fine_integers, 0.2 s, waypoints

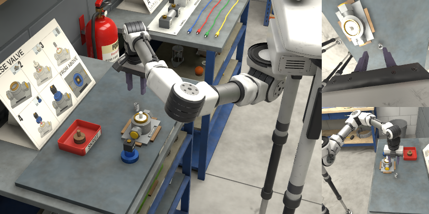R 661 -74 1017, 0 0 -100, 92 -40 0, 42. Base. Camera 480 1258 1997, 6 -78 -62, -100 -7 0
66059,-7358,101697,-26268,-17203,20,4174,0,0,0

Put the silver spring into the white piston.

66725,-9911,98438,-26265,-17220,43,4174,-5,1,2
